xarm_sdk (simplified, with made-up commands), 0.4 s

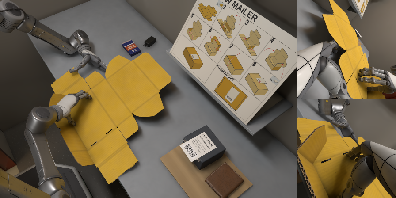R 411 56 811, 35 3 -94, 80 51 32, 104, tips 8 -13 131, 25 115 134, 6 115 134, -11 116 130. L 527 173 844, -70 -69 -17, -71 69 16, 104, tips 6 39 115, 25 -142 112, 7 -143 112, -12 -143 108. Base. Camera 312 -652 1772, 32 49 -81, 82 -57 -2
right.set_servo_cartesian([411.3, 55.5, 811.2, 161.3, 8.9, 119.4])
right.set_gripper_position(850)
right.move_thumb(8.5, -12.8, 131.2)
right.move_index(25.1, 114.9, 133.7)
right.move_middle(6.5, 114.9, 134.0)
right.move_ring(-11.3, 115.6, 130.1)
left.set_servo_cartesian([527.3, 172.8, 843.8, 136.3, -76.7, -91.0])
left.set_gripper_position(850)
left.move_thumb(5.7, 38.9, 115.1)
left.move_index(25.1, -142.4, 111.6)
left.move_middle(6.6, -142.6, 112.1)
left.move_ring(-11.5, -143.4, 108.4)
base.move(0.0, 0.0, 0.0)

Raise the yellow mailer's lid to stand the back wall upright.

right.set_servo_cartesian([415.4, 54.9, 805.8, 171.0, 2.7, 120.3])
right.move_thumb(8.4, -12.2, 131.4)
right.move_index(25.1, 115.0, 133.7)
right.move_ring(-11.3, 115.7, 130.1)
left.set_servo_cartesian([521.6, 147.0, 843.7, 137.2, -76.7, -91.6])
left.move_thumb(5.8, 38.9, 114.9)
left.move_index(25.1, -142.5, 111.6)
left.move_middle(6.6, -143.1, 111.8)
base.move(0.1, 0.0, 0.0)
